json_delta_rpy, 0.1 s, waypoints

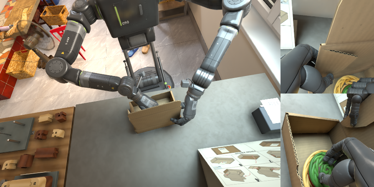R 489 -29 50, 0 0 -100, 70 71 0, 26, tips 15 26 125, 21 68 125, 4 67 125, -13 68 122, -27 70 109. L 580 54 119, -14 -71 -69, -98 0 20, 7, tips 16 -39 122, 20 -60 124, 4 -63 124, -13 -64 122, -28 -64 110. Base. Camera 798 -28 802, -49 -5 -87, 21 96 -17

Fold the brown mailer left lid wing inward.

{"right": {"position": {"x": -0.2, "y": -2.7, "z": 3.2}, "rotation": {"roll": -0.2, "pitch": -0.1, "yaw": -0.1}, "grip": 0.25, "thumb": {"thumb_x": -0.7, "thumb_y": 1.8, "thumb_z": -0.1}, "index": {"index_x": 0.3, "index_y": -0.6, "index_z": -0.2}, "middle": {"middle_x": 0.0, "middle_y": 0.2, "middle_z": 0.1}, "ring": {"ring_x": 0.0, "ring_y": -0.1, "ring_z": 0.0}, "little": {"little_x": -0.1, "little_y": -0.2, "little_z": 0.0}}, "left": {"position": {"x": -6.1, "y": 28.8, "z": -2.7}, "rotation": {"roll": 0.1, "pitch": 0.3, "yaw": 0.2}, "grip": 0.13, "thumb": {"thumb_x": -0.2, "thumb_y": 2.7, "thumb_z": -0.8}, "index": {"index_x": 0.0, "index_y": -3.1, "index_z": 0.0}, "middle": {"middle_x": 0.0, "middle_y": -3.1, "middle_z": 0.1}, "ring": {"ring_x": -0.4, "ring_y": -3.2, "ring_z": -0.3}, "little": {"little_x": 0.0, "little_y": -2.9, "little_z": 0.0}}, "base": {"forward": 0.3, "left": -0.4, "turn_left": 0.0}}
